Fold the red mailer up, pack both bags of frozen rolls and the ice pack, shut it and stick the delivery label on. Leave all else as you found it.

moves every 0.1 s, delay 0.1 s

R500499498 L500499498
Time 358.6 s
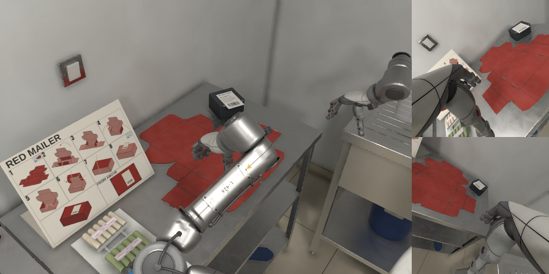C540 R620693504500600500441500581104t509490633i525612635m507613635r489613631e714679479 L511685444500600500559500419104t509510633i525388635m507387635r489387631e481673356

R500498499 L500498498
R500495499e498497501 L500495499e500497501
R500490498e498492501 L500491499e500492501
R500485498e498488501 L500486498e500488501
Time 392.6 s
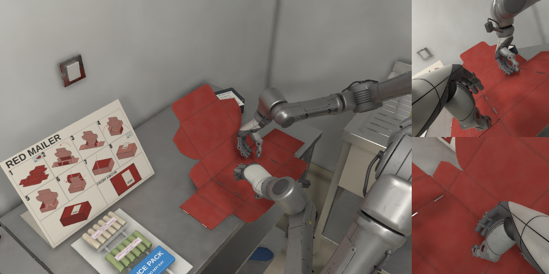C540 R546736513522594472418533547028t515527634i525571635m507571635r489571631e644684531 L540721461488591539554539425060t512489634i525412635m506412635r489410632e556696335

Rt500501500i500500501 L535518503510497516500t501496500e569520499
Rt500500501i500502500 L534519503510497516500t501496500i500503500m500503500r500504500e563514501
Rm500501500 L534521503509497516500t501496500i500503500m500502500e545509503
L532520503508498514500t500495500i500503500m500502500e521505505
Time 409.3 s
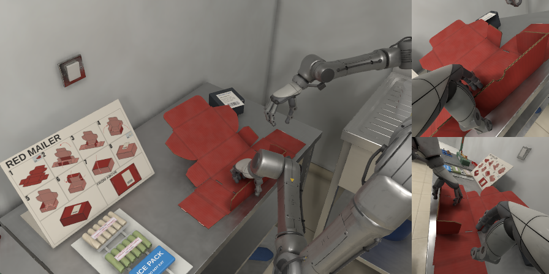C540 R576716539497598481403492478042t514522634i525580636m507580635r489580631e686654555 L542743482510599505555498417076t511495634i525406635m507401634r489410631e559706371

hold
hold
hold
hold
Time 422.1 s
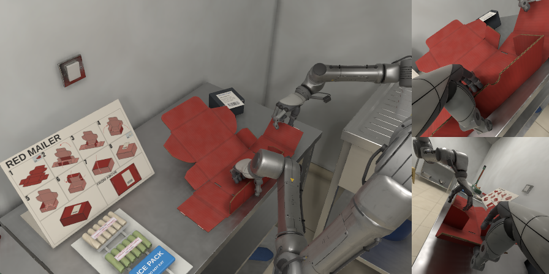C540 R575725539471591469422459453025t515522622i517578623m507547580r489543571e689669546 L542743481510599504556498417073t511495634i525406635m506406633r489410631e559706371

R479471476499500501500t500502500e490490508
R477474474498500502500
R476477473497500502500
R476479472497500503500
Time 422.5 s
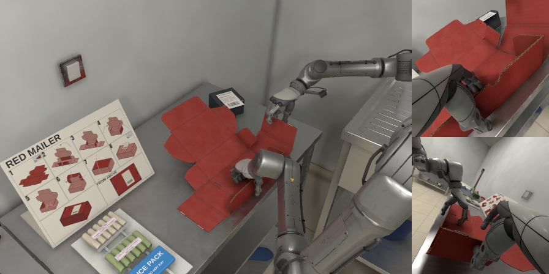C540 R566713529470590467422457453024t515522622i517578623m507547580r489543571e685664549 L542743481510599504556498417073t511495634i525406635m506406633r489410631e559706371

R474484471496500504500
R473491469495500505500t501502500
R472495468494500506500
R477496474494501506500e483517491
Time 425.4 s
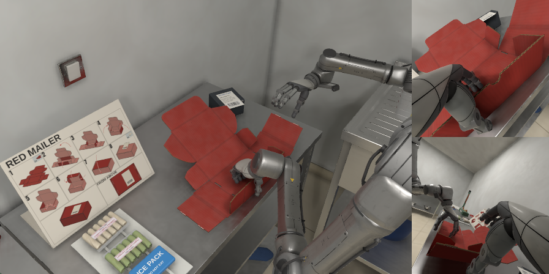C540 R580708544454574450432435466103t509492633i525610635m506612635r489612632e695672542 L542743481510599504556498417073t511495634i525406635m506406633r489410631e559706371

R496490490511504485500t500502501i500497501r500499500
R495490489511504485500m500497500r500498500
R495491488510504485500t500503500i500498500m500499500r500499500
R494493486510506485500t500501500i499500500r500497500
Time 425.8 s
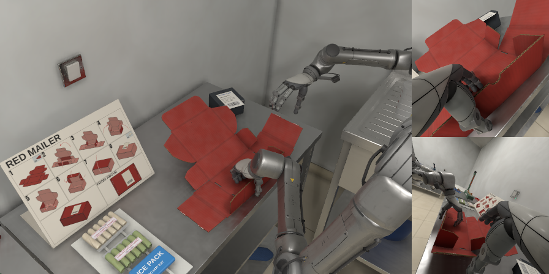C540 R579704541471589465418458461099t509493634i525608636m506609635r489610631e696657550 L542743481510599504556498417073t511495634i525406635m506406633r489410631e559706371

R492495483509508486500t500507501i500497501m500498500r500497500
R490497479507511488500t500500499i500499500m500499500r500499500
R489500476506514490500t500501500i500498500r500498500
R488502474504516491500t500507501i500497500m500497500
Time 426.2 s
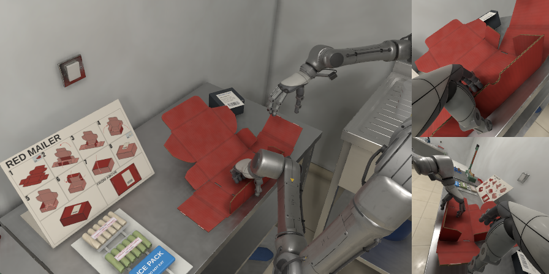C540 R576703535488597480407482467092t510498634i525606636m506608635r489607631e692649555 L542743481510599504556498417073t511495634i525406635m506406633r489410631e559706371

R486503473503517493500t500501500i500501500m500499500r500499500
R486504473503518493500t500498499i500501499r500498500
R487505473503518493500t499504500i500497500m500498500
R487508473502518494500t500499500i500501500m500499500r500499500
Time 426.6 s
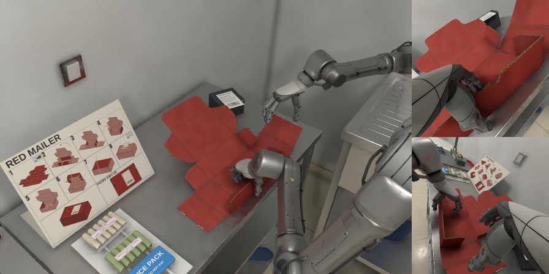C540 R571704524496599486401495491091t510499634i525605636m506606635r489605631e684660552 L542743481510599504556498417073t511495634i525406635m506406633r489410631e559706371

R488510473501518495500t500500499i500499500m500497500r500499500
R490513473500519497500t500507500i500495500
R492517474499519499500t500499500i500501500m500499500
R494522474498518500500t500499500i500501500m500499500
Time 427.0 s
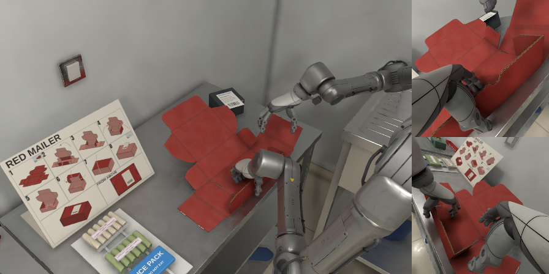C540 R567708514500599488401502515087t510500634i525603636m506604635r489604631e673675544 L542743481510599504556498417073t511495634i525406635m506406633r489410631e559706371

R495526475497518501500t499496499
R495535479497515501500
R496545485498511501500
R497552493500506501500 Lm500499502
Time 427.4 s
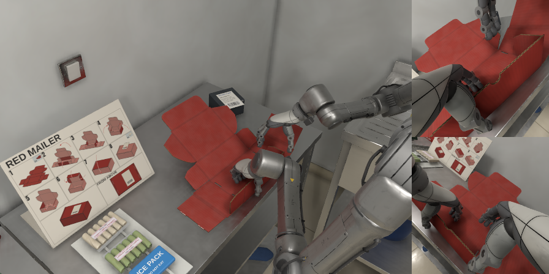C540 R564718503496599484409503541087t510500634i525603636m506603635r489604631e670690530 L542743481510599504555498417073t511495634i525406635m506406633r489410631e559706371

R498550499
R500536501500500500500e505505491
R500520501 L501502498
R500512502 L501486493
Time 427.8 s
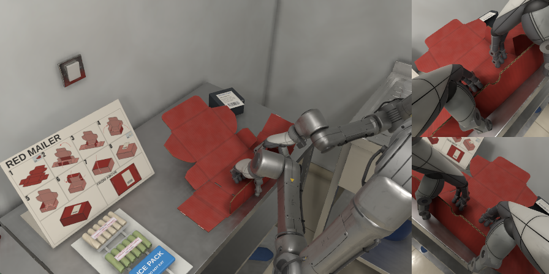C540 R562740501495599484412503548087t510499633i525603636m506603635r489604631e673697521 L542743481511599504555498417073t511495634i525406635m506406634r489410631e559706371

R500510501 L500468489
R501507500 L500455491i500497500m500498500r500492500
Rm500502501 L501453495t500501500
Rt500500501 L499458494501499499500t499504500i500494500m500495500r500490500
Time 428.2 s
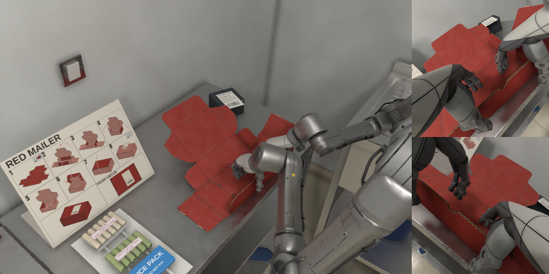C540 R562742501493599485412501548087t510499633i525603636m507601634r489604631e673697520 L542731478512599504555497417074t511495634i525405636m507405635r489408631e556705370

Rm500503502 L496466490503498499500t500501500i500498500m500498500r500497500
L493480485505498500500
Rt500501500m499504502 L491493482506497500500m500502500r500502500e501499476
Rm499505502 L490500481506496500500t500499500m500501500r500503500
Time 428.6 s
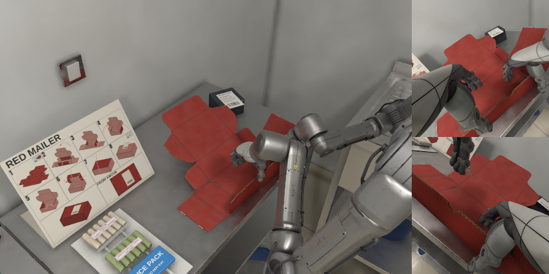C540 R562742502492599485412501548087t510498634i525603636m507601635r489604631e673697520 L541718474512599508557500418079t511496634i525401636m507401635r489400631e553703368

Ri500501500m499501501r500499500 L491501481506497499500t500492500i500504500m500502500r500505500
Rt500504501i500499500m500498501r500495500 L491502482507497499500t500499500i500501500r500501500
Rt500506501i500497500m500497500r500494500 L491502482507496500500t500497500i500503500m500505500r500503500
Rt500504500i500498500 L490502481506496500500t500497500i500504500m500505500r500504500
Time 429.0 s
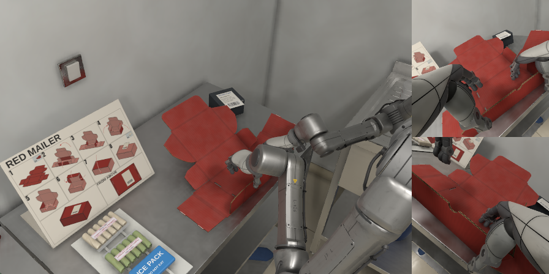C540 R562742501492599485412500548087t510499634i525603636m507601635r489603631e674698520 L537718467512598517561506421073t512492634i525404636m507403635r489404631e556703356

Rt500502500i500499500r500497500 L491502481506497499500m500505500r500505500
Rt499500500m499497501r500497500 L491502482507497500500t501496500i500505500m500505500r500504500
Rr500497500 L492502483507496500500t500496500i500502500m500501500
R503505499t500499500 L495501489t501487499i500507500m500503500
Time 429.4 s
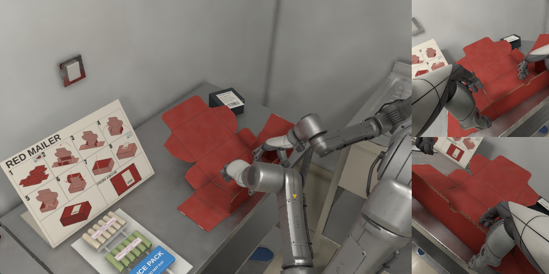C540 R561743502492599485412501548081t511503635i525601636m507600634r489597631e673697520 L532719459511595529565514426064t512489634i525408636m507410635r489409631e562703345

L499500496t500499500i500501500m500501500
Rt500499499m500497501r500499500 Li500501500
Li500499500
Rt500499500i500501500
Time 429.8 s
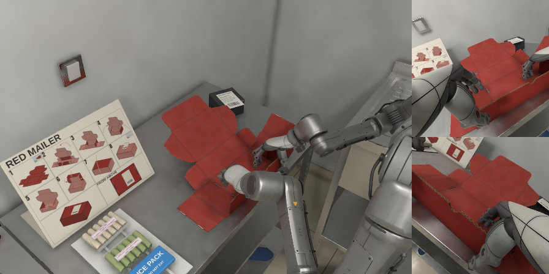C540 R562743502492599485412501548082t511502634i525601636m507600634r489595631e673697520 L531719456511594532567517428057t513485634i525412636m507411635r489410631e565702341

hold
hold
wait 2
L499516501
L496531502
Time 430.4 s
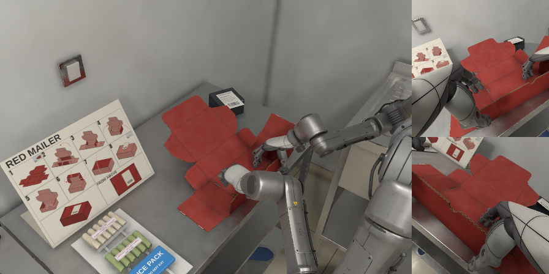C540 R562743502492599485412500548084t510501634i525602636m507600634r489595631e673698520 L530720457511594532567517428059t513486634i525412636m507411635r489410631e565702341

L493537502
L489533503
L480520509500500498500
L473506517500500496500
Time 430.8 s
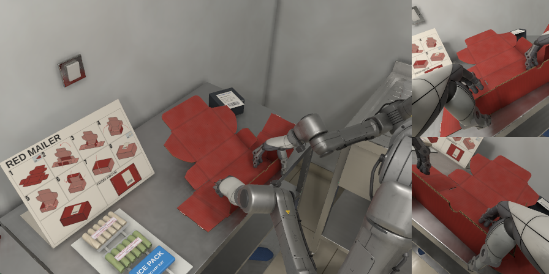C540 R562743502492599485412500548084t510501634i525602636m507600634r489595631e673698520 L527735458512594532567516427059t512486634i525412636m507411635r489410631e568704341

L475500526499500494500
L482500533498500492500
Rt500499500 L494500536498500491500
Rm500503502r500509500 L506500536498500491500
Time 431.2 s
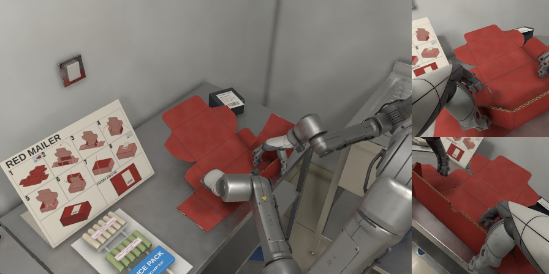C540 R562743502493599485412501548084t510501634i525602636m507600634r489594631e673697520 L518736468520593530568509427061t512489634i525412636m507411635r489410631e556702352

Rm500497502r500501500 L519501530498500491500
L528502523499500491500t501497500
Rm500497501 L533503513499499491500t501496500e508505512
Rr500498500 L533503503498499491500e510505504
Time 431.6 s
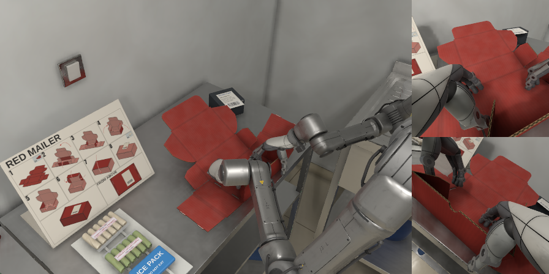C540 R562742502492599485412500548085t510500634i525602636m507600634r489596631e674698520 L526736482535590528568496427059t512487634i525412636m507411635r489410631e554703366

L522502498499500494500
L509500499t500501500
Rt500501500 Lt500502500
L497499500500500501500t500503500
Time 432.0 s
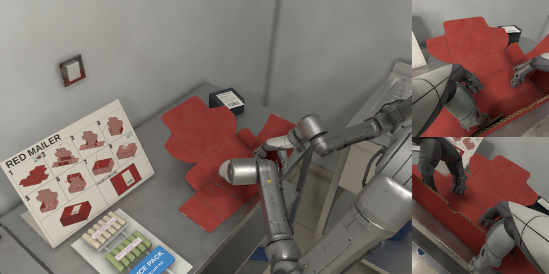C540 R562743502492599485412500548085t510499634i525602636m507600634r489595631e674698520 L534737482541587526568490427056t513484634i525412636m507411635r489410631e557705366

L481497498501500505500t499503500
L465495494502500510500t499504500
L462495482502500512500
L466494471500500511500t500499500i500502500m500502500r500502500
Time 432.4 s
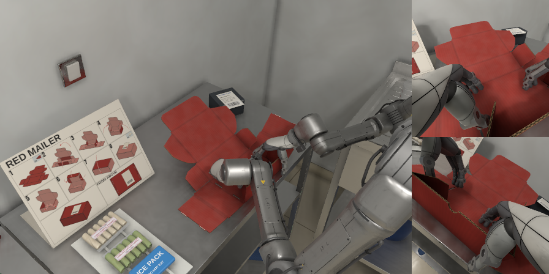C540 R562743502492599485412500548085t510500634i525602636m507599634r489594631e674697520 L524736480532590528568498427060t512487634i525412636m507411635r489410631e554703365

L466488471494501506500t500496500m500501500r500503500
L463482478487502500500t501488499i500506499m500503499r500504500
L461479483483502497500t500498500i500502500m500503500r500502500
L461481486482502495500t500497500i500503500m500502500r500504500
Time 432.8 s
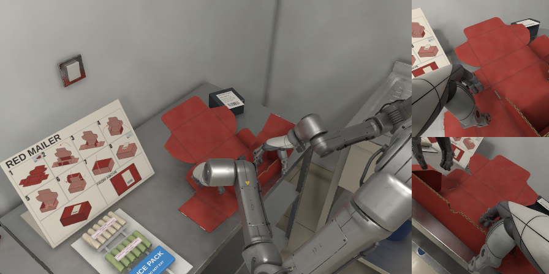C540 R562742501492599485412500548085t510500634i525602636m507600634r489594631e674697520 L510732470527594519567496426053t513483634i525415635m506413635r489413631e543696359

L462495494484501493500t500488498i499508499m500505499
L465512503486499490500t500498500i500503500m500502500
L467525510488498488500t500501501i500501501m500504501r499503500
L471530513490497489500t499499500i500501500m500500501
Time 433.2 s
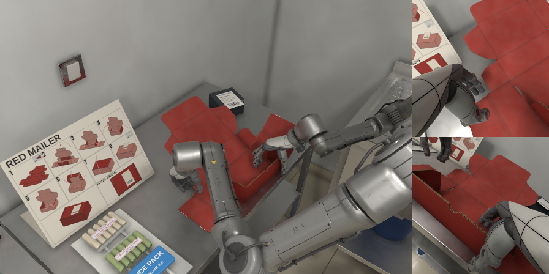C540 R562743502492599485412500548084t510500634i525602636m507599634r489594631e674697520 L494731466538593496564471429039t515474633i524421635m506418634r489417631e527685369

L484520509494498494500t500501500i500501500r500501500
L496506503m500501500r500501500
Lm500502500
Li500499500
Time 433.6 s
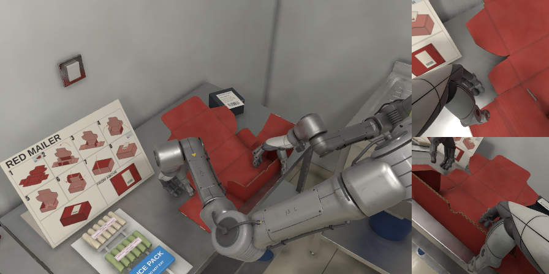C540 R562743502492599485412500548084t510500634i525602636m507599634r489594631e674698520 L487739469548587489562457434041t514477634i524421635m506419635r489419631e523680382

L501500500
L500500508500499500500
L500500522500497500500
L507499526
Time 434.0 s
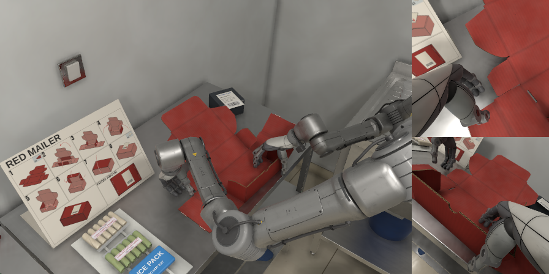C540 R562743502492599485412500548085t510500634i525602636m507600634r489594631e674698520 L487739470548587489562458434042t514478634i524420635m506420635r488420631e524680383

L518499518
L525497503501500500500
L525492488504501498500
L521488482509501495500
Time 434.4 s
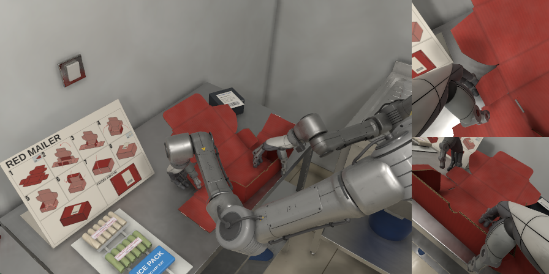C540 R562743502492599485412500548084t510500634i525602636m507599634r489594631e674698520 L494738477548587491563458435042t514478634i524420635m506420635r488420631e526682387

L517488483513501492500i501501500
L515489488514503492500
L513491493515505494500i500503500
L514492498515508496500i500503500
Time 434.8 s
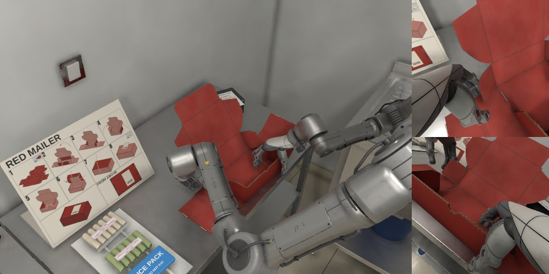C540 R562743501492599485412501548084t510500634i525602636m507599634r489594631e674697520 L501733472556583505557466426043t514478634i525419636m506420635r488420631e530687373

L515491503513511499500i500503500
L515491509511513500500
L516493515509513499500
L517494521505511498500
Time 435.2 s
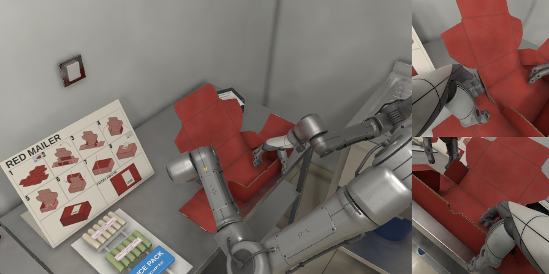C540 R562743501492599485412501548084t510500634i525602636m507599634r489594631e674697520 L508730474559580511543480412041t514478634i525421636m506420635r488420631e532689369

L518495527501506497500
L518498531498501496500
L515503532
L513509532499500499500i500499500
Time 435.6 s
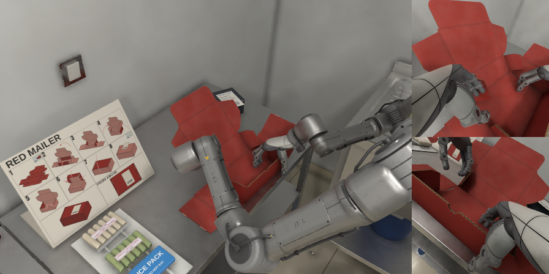C540 R562743502492599485412500548084t510500634i525602636m507599634r489594631e674697520 L515728486563577507536479409040t514478634i525422636m506421635r488420631e531688379

L511513531499500499500i500498500
L508511523
L503505511
hold
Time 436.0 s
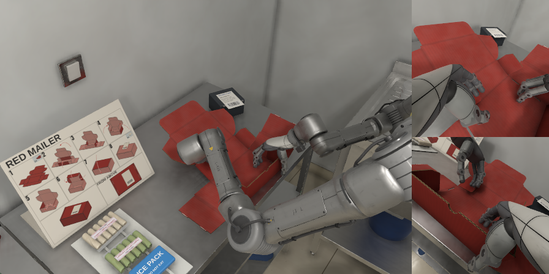C540 R562743502492599485412500548084t510500634i525602636m507599634r489594631e674698520 L519733497564576506535477409042t514478634i525420636m506420635r488420631e533688391

L501500499500500500500
L499491494500501501500
L495477485501502503500r500499500
L494469481503505507500
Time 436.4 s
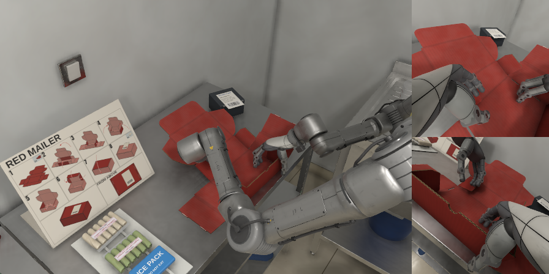C540 R562743502492599485412501548084t510500634i525602636m507599634r489594631e674698520 L518731496563577505535478409042t514478634i525420636m506420635r488420631e533688391

L497471486505509510500
L500475493505511512500
L501478496505511513500
L500480497505512512500
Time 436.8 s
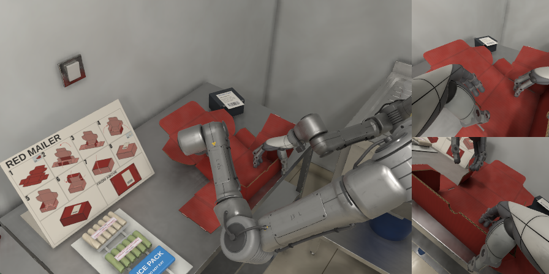C540 R562743502492599485412501548084t510500634i525602636m507599634r489594631e674697520 L516719490551586504526489404042t514478634i525420636m506420635r488420631e529686383

L499484496505513510500
L497489497505514508500
L495493497506515506500
L493497498506516505500i500501500
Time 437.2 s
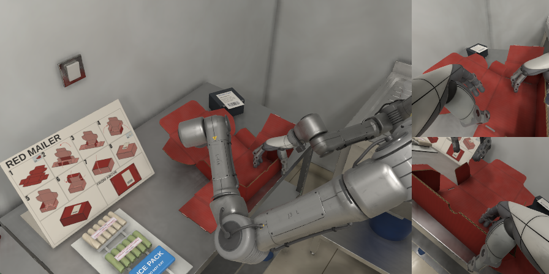C540 R562743502492599485412501548084t510500634i525602636m507599634r489594631e674698520 L515714489538593502507500400042t514478634i525420636m506420635r488420631e525682381

L493499498505516504500
L493500498505516503500
L492500498505517503500
L492500498505517503500t500499500m500501500r500501500
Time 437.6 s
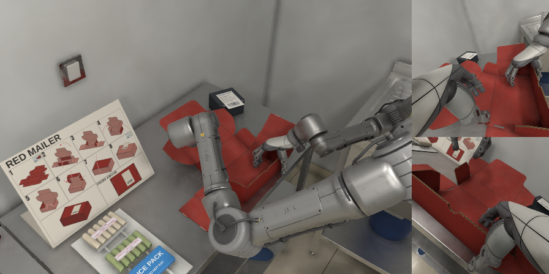C540 R562743502492599485412501548084t510500634i525602636m507599634r489594631e674698520 L512713488533594501485507401041t514478634i525421636m506420635r488420631e521678383

L492501498505516503500
L492501498505516503500
L492501497505516504500
L493500498505517504500
